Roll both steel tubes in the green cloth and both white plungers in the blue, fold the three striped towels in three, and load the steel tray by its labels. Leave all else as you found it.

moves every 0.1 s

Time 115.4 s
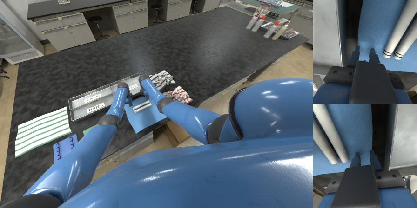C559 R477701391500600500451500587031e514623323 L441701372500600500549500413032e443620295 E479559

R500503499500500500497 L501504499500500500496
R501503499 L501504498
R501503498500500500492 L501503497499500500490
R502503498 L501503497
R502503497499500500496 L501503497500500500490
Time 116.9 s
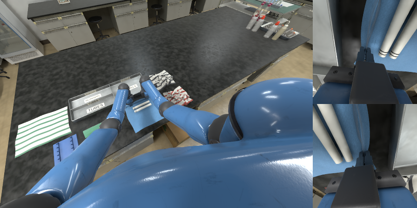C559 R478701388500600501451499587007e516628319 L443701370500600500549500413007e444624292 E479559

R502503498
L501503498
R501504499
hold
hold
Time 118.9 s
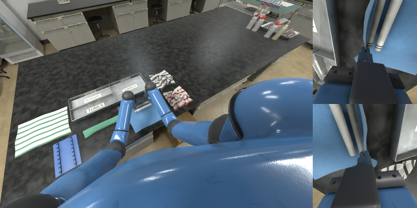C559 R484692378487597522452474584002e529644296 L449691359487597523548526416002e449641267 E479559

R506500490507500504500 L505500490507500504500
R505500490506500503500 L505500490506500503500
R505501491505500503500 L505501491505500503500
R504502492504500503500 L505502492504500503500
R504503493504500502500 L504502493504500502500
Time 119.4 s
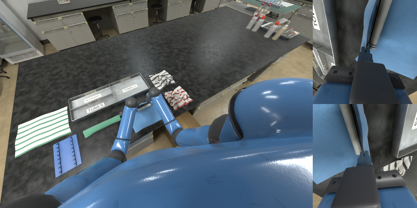C559 R487692373482593532454463581002e535648285 L451692354481593532546537419002e450646257 E479559

R504503493504500502500 L503503493504500502500
R504502494503500502500 L504503494503500502500
R503502495502500501500 L503502495502500501500
R502502496 L502501496
R501502498501500500500 L501502498501500500500
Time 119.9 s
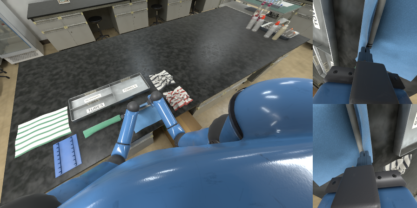C559 R488693370480591536455459579002e538650280 L453693351480591536545542421002e450648252 E479559

hold
hold
hold
R500499499499500500510 L501499499498500500510
R500499499497500499512 L501499499497500499512
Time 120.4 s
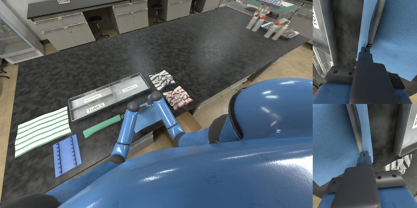C559 R488693370480592535455460580002e538650280 L453693351480591535545540421002e450648252 E479559

R501499499496500498500 L501500499496501498500
R501500498495500498520 L500500498495501498520
R501500498495500498500 L501499498495500497500
R501499498495500497508 L501499498495500497507
R502499497494500496500 L502500497494500497500
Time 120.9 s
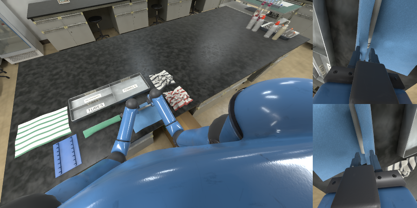C559 R489693369485595526453470583030e536649283 L454693350485595527546531417029e450646255 E479559

R502500497494500496508 L502500497494500496508
R501500497494500497500 L502500497493500496500
R502500496493500496506 L502500496493500496507
R502500496493500496500 L502500496493500496500
R502500495493500496507 L502499496493500496507
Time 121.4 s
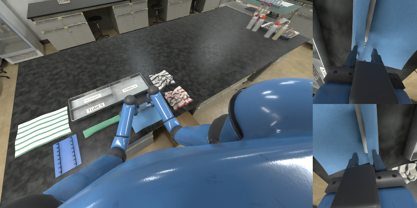C559 R490694367491599514451483586050e533647289 L455693348492599514548516414050e450645260 E479559

R502499496493500496500 L502499496493500496500
R502499496493500496507 L502500496494500496506
R503499496494500496500 L502499496494500497500
R503499496494500497500 L502499495494500497503
R502499496495500498500 L502499496495500497500
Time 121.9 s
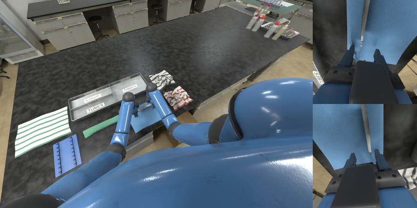C559 R491693365498600502451497587058e530645294 L456693345499600502549503413060e449643265 E479559

R502499495497500498500 L503499496496500498497
R504499493 L504499493
R507499489499500500493 L506499489500500500491
R509499485 L509499484
R511498481500500500487 L511498480500500500493
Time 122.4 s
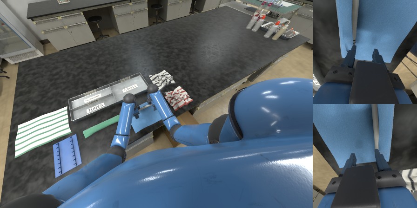C559 R494693359499600500451500587058e532646291 L459693340500600500549500413045e449644262 E479559

R512498479 L511499478
R513499478500500500486 L511499478500500500496
R513500479 L511500478
R512501479500500499495 L512501479500500500495
R512503479 L512503479
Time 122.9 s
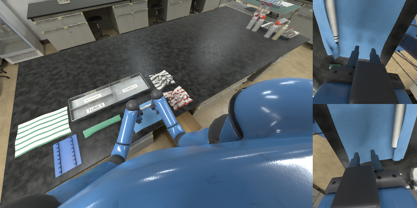C559 R501693348500600500451500587035e538650280 L465693328499600500549501413035e450648251 E479559

R513506478500500500497 L512506478499500500497
R513508479 L511508479
R511508481 L510508482
R507508488 L506508488
R504508494 L503507494
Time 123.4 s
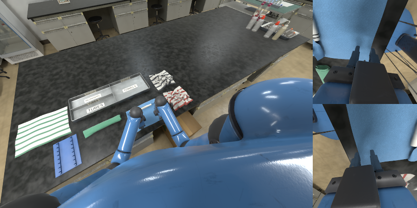C559 R507697339500600501451499587032e543651269 L470697319499600500549500413032e450650243 E479559

R501508498 L501508498
R500508499 L501508499
R500506499 L501506500
R501504499 L500504499
hold
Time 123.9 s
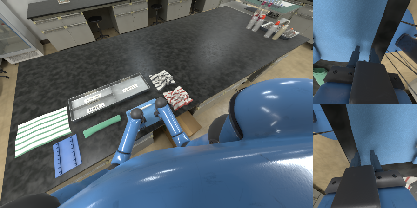C559 R507700338500600500451500587032e544651268 L471700318499600499549500413032e450650242 E479559

hold
R500500500 L500500501
hold
hold
R499500501 L499501501
R498501503 L498502503
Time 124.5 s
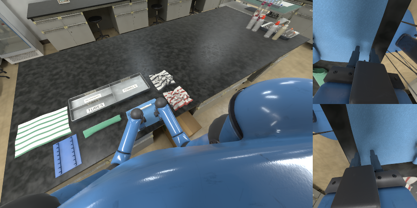C559 R507700338500600500451500587032e544651268 L470701319499600499549500413032e450650242 E479559

L499502502
R499501501 L500502501
R500501500 L500503500
R500502500
hold
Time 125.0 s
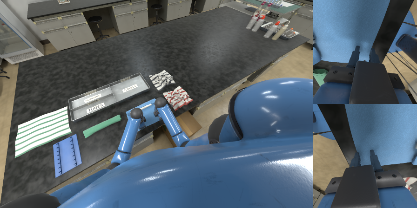C559 R507701339500600500451499587032e544651269 L470701320500600500549500413032e450650243 E479559

R500502500499500500495 L500502500500500500495
R499502501 L499502500
R499502502500500500490 L499502501500500500490
R499502502 L499503502
R499502502500500500496 L499503502500500500493
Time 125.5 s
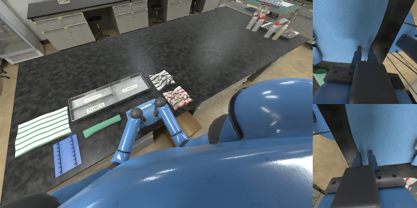C559 R506701339500600500451500587022e543651270 L470701320500600500549500413022e450650244 E479559

R499502503 L498502501
R499502503500500500495 L498502501500500500495
R499502502 L498503502
R499502502500500500496 L499503502500500500496
R499502502 L499503501
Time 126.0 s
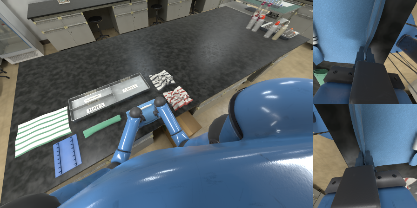C559 R506701341500600500451500587010e543651271 L469701321500600500549500413011e450650244 E479559

R499502502500500500497 L499502501500500500497
R498502503 L498502502
L498503502500500500495
R499503502 L499503502
R499502502 L499502501
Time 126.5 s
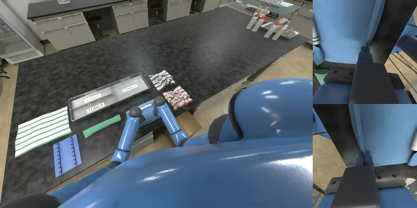C559 R505701341500600500451500587008e542651272 L469701322500600500549500413002e450649245 E479559

R499502502 L499502501
hold
hold
L499503500
hold
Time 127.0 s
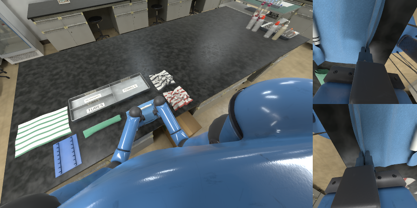C559 R505701342500600500451500587008e542651272 L468701322500600501549500413002e449649245 E479559

L500502500
hold
hold
R500497501501500501500 L499497500501500501500
R500491502503500502500 L499491501502500502500
R499484502504500503500 L499485501503500503500
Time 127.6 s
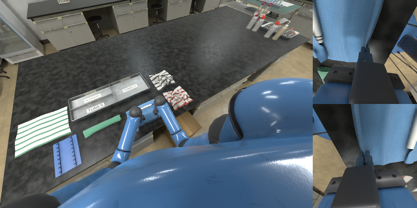C559 R505698342498600503451497587008e543651270 L468698322498600503549503413002e450649244 E479559

R499481502505500503500 L498481501504500503500
R498479503506500503500 L498480502506501503500
R498478504507500503500 L498480503506500504500
R497479506507500504500 L497479505507500505500
R496479508508500505500 L496479508508500505500
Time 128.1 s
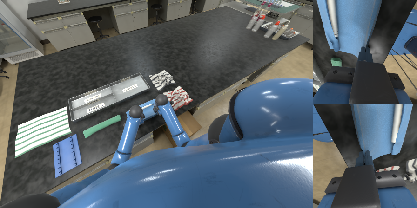C559 R503687345491598515452483586008e544651268 L467687325491599515548517414002e450650242 E479559

R494478511509500505500 L494479510509500505500
R493478513510500505500 L492479513510500506500
R491480515510500505500 L491480515510500506500
R491482516509500505500 L491482516509500505500
R490483517507500504500 L491484516507500504500
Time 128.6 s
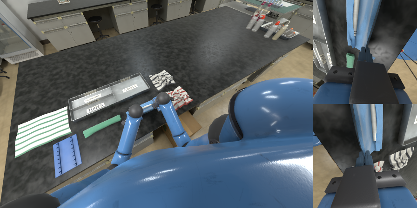C559 R499676352482593532454464581008e544651268 L463676332482593531546536419002e450650242 E479559

R490485518506500504500 L490485518506500504500
R489487520505500503500 L489488519505500503500
R489490520504500502500 L488491519504500502500
R488494520 L488494520
R488497520500500500500 L489497519
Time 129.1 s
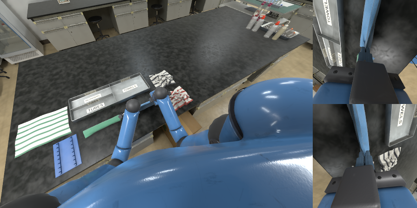C559 R493670363478590538456456578008e540651275 L456671343478590537544543421002e451648248 E479559

R489498520498500499500 L489498519499500499500
R489499520497500499500 L489499519497500499500
R489499520497500498500 L489500519496500498500
R489500520496500497500 L489500519496500498500
R489502519495500497500 L489502518496500497500
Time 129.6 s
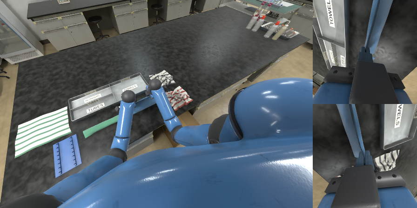C559 R487670374482593532454463581008e533647289 L451671353481593531545536419002e450645259 E479559

R489505518495500497500 L490505517494500496500
R490508517493500496500 L490507517493500496500
R491510517492500495500 L491510517492500496500
R491511516492500495500 L491512515492500496500
R491513515492500496500 L492512514492500495500
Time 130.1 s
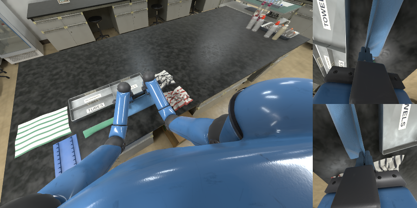C559 R481676383490598518452479585008e525640303 L445677362489598517548521415002e448638273 E479559

R492515514492500496500 L493514513493500495500
R493516513493500496500 L493515512493500496500
R494517511493500496500 L494517511493500496500
R495519509494500496500 L494518510493500496500
R495521508495500497500 L495520508494500497500
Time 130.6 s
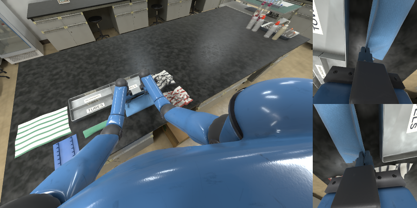C559 R478686390497600505451495587008e518630316 L442686369497600503549504413002e445629285 E479559

R496523506495500497500 L496521506496500497500
R498521504497500498500 L498520503497500498500
R499518502499500499500 L499518501
R500514500 L500514500
R501511499 L500511499500500500500
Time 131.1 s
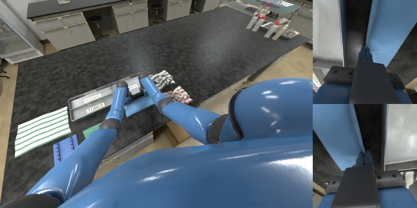C559 R477696391500600500451500587008e515624322 L441696370499600500549500413002e444624291 E479559

R501508498 L501508499
R500505499 L501505499
R500503499 L500502499
hold
hold
hold
